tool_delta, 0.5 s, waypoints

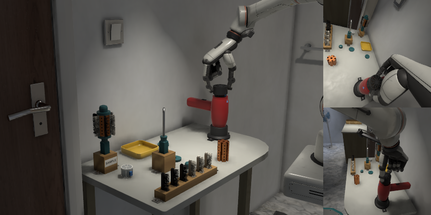R 236 332 1547, 15 99 0, -99 15 -4, 32, tips 21 30 177, 22 104 178, 9 64 89, -14 61 79, -31 59 72. Camera 546, 0 26 97, 100 0 0

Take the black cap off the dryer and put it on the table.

R510500470500500501485t501521495i502480496m500500500r500500500l501499501
